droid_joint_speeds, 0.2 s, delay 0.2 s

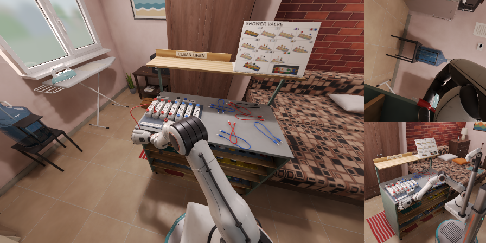R joints -47 50 96 129 47 116, 560 643 807, 76 48 -44, -53 85 1, 1, tips 25 50 154, 26 80 156, 9 64 89, -14 60 80, -31 59 72. Torso joints 470. Base. Head 14 43. Camera 22 178 1541, 71 17 -69, 23 -97 0

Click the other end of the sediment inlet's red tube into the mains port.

[-0.12, -0.19, 0.27, 0.24, 0.02, -0.17, 1.00, 0.001, 0.022, -0.008, 0.003, -0.023, -0.010, 0.000, 0.000, 0.000, 0.000, 0.000, 0.000, 0.003, -0.005, 0.005, 0.000, 0.000, 0.000, 0.00, 0.00, 0.00]
